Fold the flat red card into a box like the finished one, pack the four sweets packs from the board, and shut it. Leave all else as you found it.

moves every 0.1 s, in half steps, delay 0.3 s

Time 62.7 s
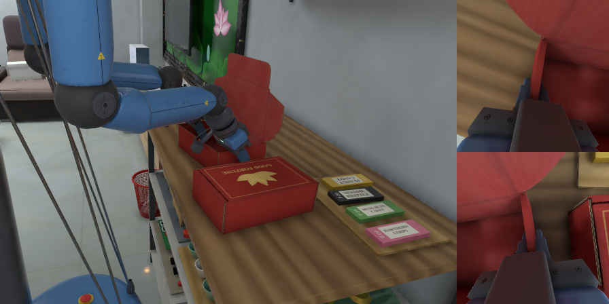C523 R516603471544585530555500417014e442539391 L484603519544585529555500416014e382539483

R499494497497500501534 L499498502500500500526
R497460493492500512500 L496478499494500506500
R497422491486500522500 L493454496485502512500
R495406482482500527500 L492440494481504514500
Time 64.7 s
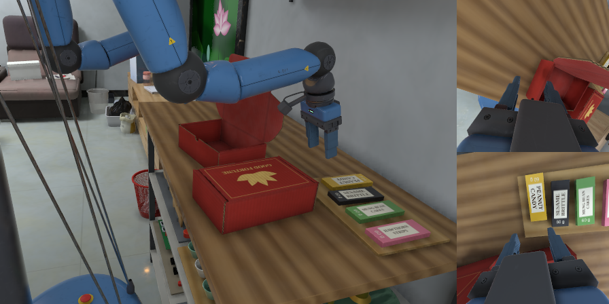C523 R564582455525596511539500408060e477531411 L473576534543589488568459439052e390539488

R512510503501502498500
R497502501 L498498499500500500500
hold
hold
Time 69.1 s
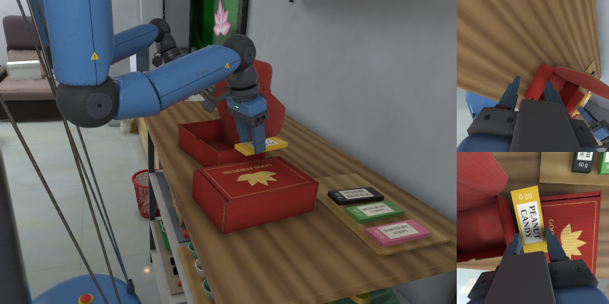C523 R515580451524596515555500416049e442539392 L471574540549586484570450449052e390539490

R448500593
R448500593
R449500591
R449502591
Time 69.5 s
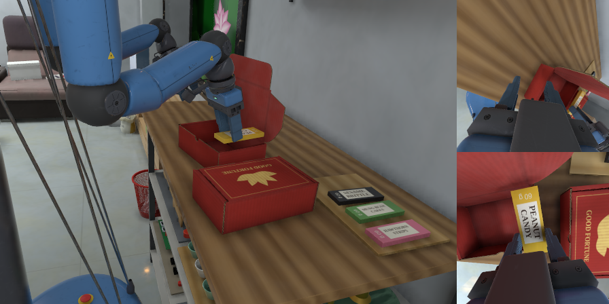C523 R501580473523596515555500417049e446539397 L471574540549586484570451449052e390539490

R450512589
R454520580
R472514549
hold
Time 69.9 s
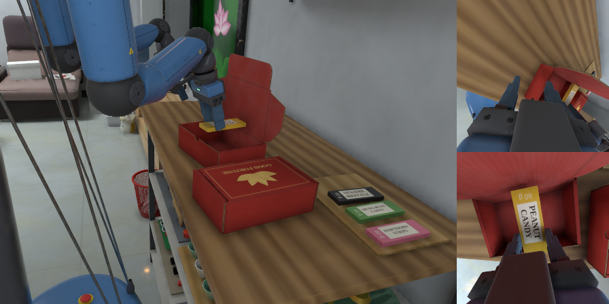C523 R492581490523596515555500417049e449538406 L471574540549586484570451449052e390539490

hold
hold
hold
hold
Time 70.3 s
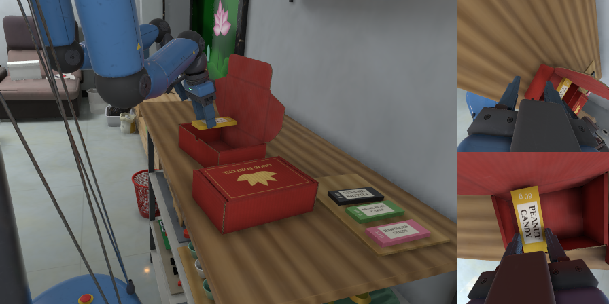C523 R487583499523596515555500417049e450537414 L471574540549586484570450449052e390539490

R500544500
R500586500
R498590499
R498572499
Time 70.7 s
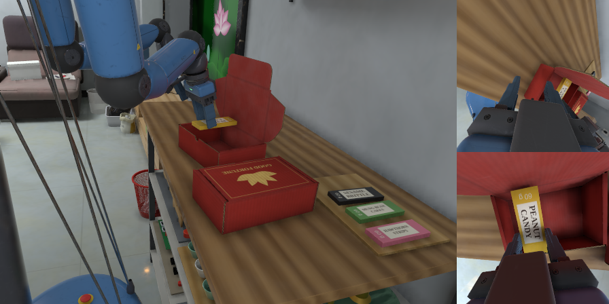C523 R487587499523596515555500417049e450537413 L471574540549586484570450449052e390539490

R500548500
R500524500501500498511
R500508500
hold
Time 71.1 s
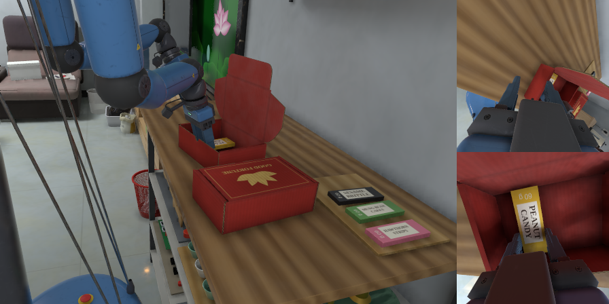C523 R487603499523596515555500417049e450537414 L471574540549586484570450449052e390539490

hold
hold
hold
hold
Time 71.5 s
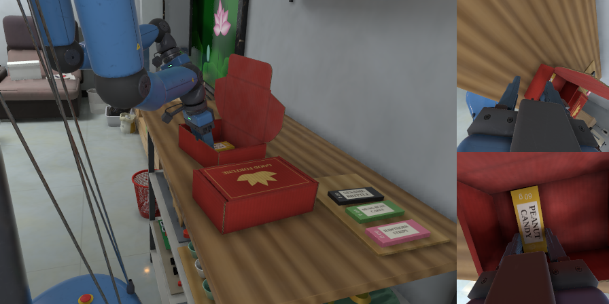C523 R487604499523596515555500417060e450537414 L471574540549586484570450449052e390539490

hold
R502456497497500505500
R504410493494500508503
R508394488494500508500
R513402477494500508500
R531434453496500507500
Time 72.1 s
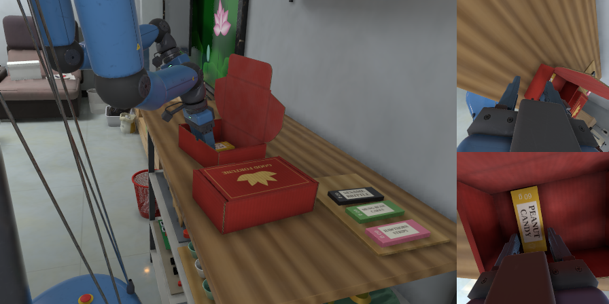C523 R487601498522597515555500417060e450537414 L471574540549586484570450449052e390539490

R549468427
R559490412497500501500
R560496410
R560500410
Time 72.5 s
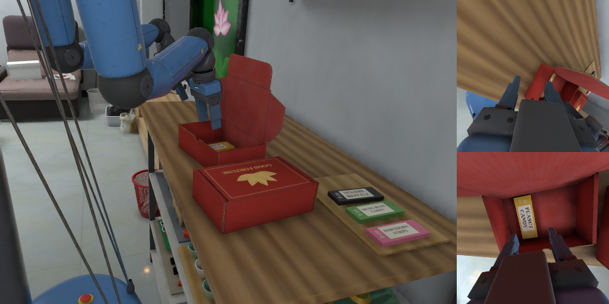C523 R490581493516598512555501417063e452537413 L471574540549586484570450449052e390539490

R559502412
R559502412
R560502413
R569502418498502499500
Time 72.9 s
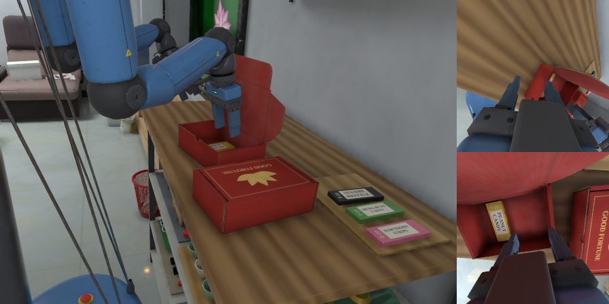C523 R504580473516598511555501417063e450539402 L471574540549586484570450449052e390539490

R578500430498506499500
R592498448498510499500
R600498466498512499500
R607498477500514500500
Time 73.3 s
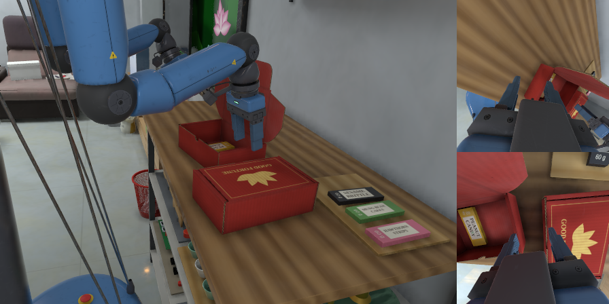C523 R517581455515598511555500417063e449539397 L471574540549586484570450449052e390539490

R608496483500516500500
R606496482499516497500
R604498481499514497500
R603512482498514499500
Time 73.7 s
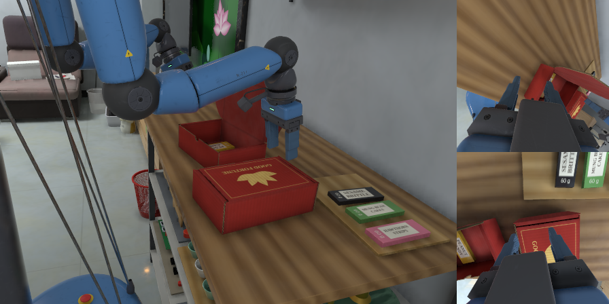C523 R541580445516598509546501411063e464536404 L471574540549586484570450449052e390539490

R599528485500514500500
R594544486501514498500
R582552485499512497500
R549536492
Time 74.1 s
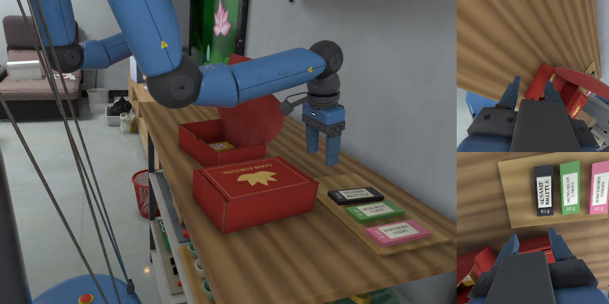C523 R561581442517598507537500407063e478532407 L471574540549586484570450449052e390539490

hold
hold
hold
hold
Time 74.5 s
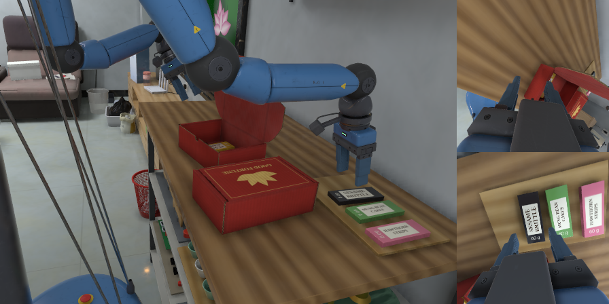C523 R578591439518598506530500405063e492524410 L471575540549586484570451449052e390539490

L500500500
R502504501
R503522499
R503538499
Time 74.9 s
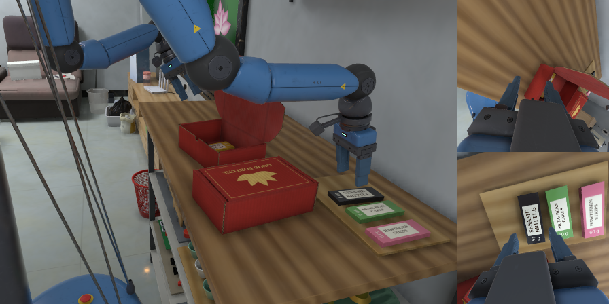C523 R578590439519598506530500405063e492524410 L471574540549586484570450449052e390539490

R501540498
R501536498
R500534500
R500530500
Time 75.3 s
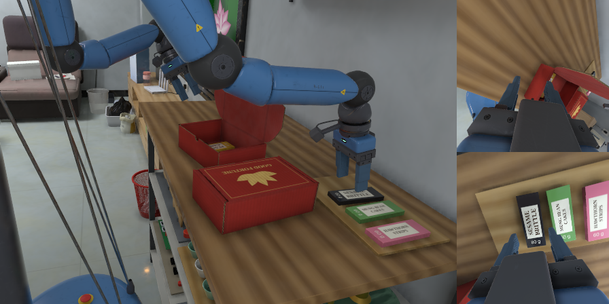C523 R578595439518598505530500405063e493524410 L471574540549586484570450449052e390539490

R500516500
hold
hold
R498500499500500500484
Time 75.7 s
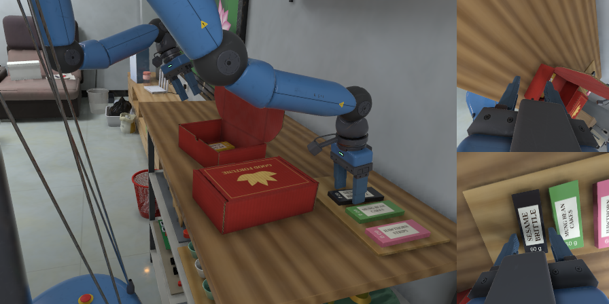C523 R578603439518598506530500405063e495522411 L471574540549586484570450449052e390539490

hold
hold
hold
hold
hold
